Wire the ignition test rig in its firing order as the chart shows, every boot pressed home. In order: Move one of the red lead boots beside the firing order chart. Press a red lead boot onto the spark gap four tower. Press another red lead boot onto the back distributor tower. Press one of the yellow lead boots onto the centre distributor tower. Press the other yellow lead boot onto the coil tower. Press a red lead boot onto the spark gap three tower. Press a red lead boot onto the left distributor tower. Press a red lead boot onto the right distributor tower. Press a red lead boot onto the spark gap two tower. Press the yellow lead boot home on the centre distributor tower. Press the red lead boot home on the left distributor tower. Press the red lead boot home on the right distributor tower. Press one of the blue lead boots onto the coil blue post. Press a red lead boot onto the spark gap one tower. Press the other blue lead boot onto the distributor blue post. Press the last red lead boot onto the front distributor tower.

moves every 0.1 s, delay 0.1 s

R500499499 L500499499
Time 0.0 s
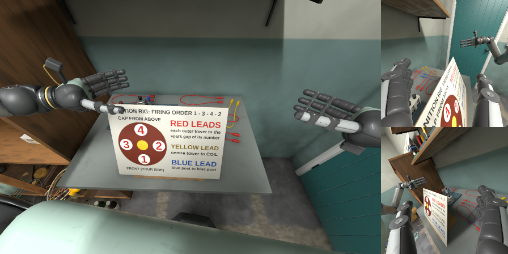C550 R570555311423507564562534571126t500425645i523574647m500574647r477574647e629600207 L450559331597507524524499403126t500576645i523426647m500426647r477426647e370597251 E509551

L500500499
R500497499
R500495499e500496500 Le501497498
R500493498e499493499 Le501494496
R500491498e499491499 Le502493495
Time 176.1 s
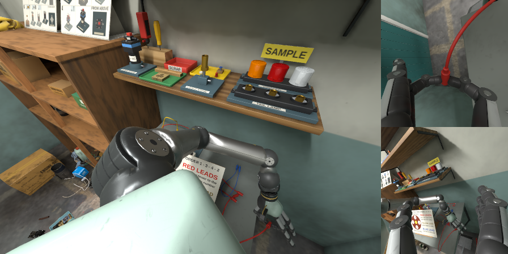C542 R606557223504507600594534494126t500425645i523574647m500574647r477574647e559603114 L587676286516585450427544552008t500514628i523415643m500489630r477423645e506605346 E561543

L501494502491476513500t500490494m500513493
L501493502491476513500t500491494m500512494r500501500
L501493503491476513500i500504502r500499500
L501493503491477512500i500506503
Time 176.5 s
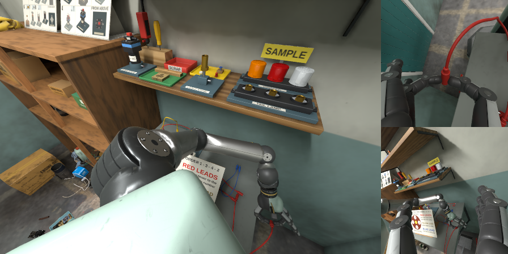C542 R606557223504507600594534494126t500425645i523574647m500574647r477574647e559603114 L588673287519581445407532516008t500515629i523414641m500489631r477425646e504607346 E561543

L501493504491477513500r500498499
L501492506490477513500t500489493i500504502m500515492
L501492508489477513500t500491495i500504501m500512494
L501492509489477512500i500503501
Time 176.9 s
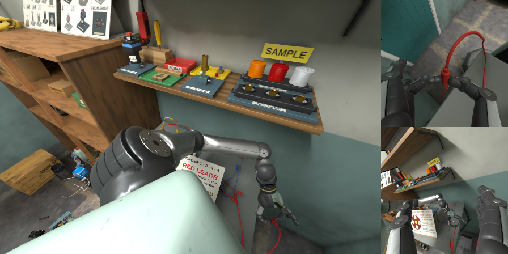C542 R606557223504507600594534494126t500425645i523574647m500574647r477574647e559602114 L589670289523577441403513479008t500515628i523420644m500489631r477423645e500609346 E561543

L501490510489478512500
L502489511488478512500t500491494
L503486514487478511500
L505481518486478509500
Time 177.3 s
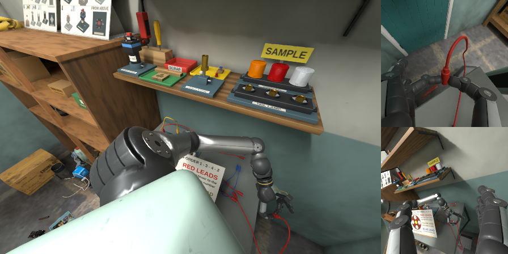C542 R606557223504507600594534494126t500425645i523574647m500574647r477574647e559603114 L590666293530571437416489448008t500515629i523422645m500489631r477423645e495611346 E561543

L507475523486479505500
L509470527487481501500e481496508
L510467531490484496500
L511466534494485492500
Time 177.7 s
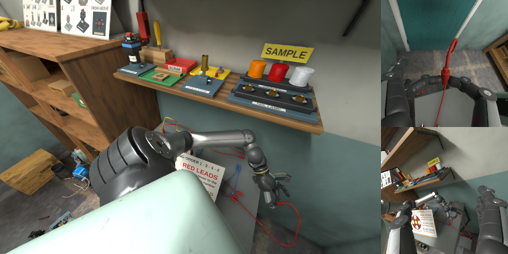C542 R606557223504507600594534494126t500425645i523574647m500574647r477574647e559602114 L595654304546561435435473429008t500515629i523422645m500489631r477423645e487609349 E561543

L511467536497486490500t500490494m500513493
L510469539499485490500
L508471541500483491500
L505474543500481492500t500491494m500512494
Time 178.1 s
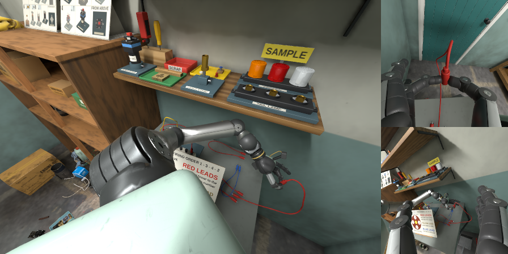C542 R606557223504507600594534494126t500425645i523574647m500574647r477574647e559602113 L600640321567551445449477417008t500515629i523422645m500489631r477423645e477608351 E561543

L503475544499480494500t500489493m500515492
L501477546497480495500t500490493m500513493
L498478548495480496500t500491494m500512494
L492482546494482496500t500490493m500513493
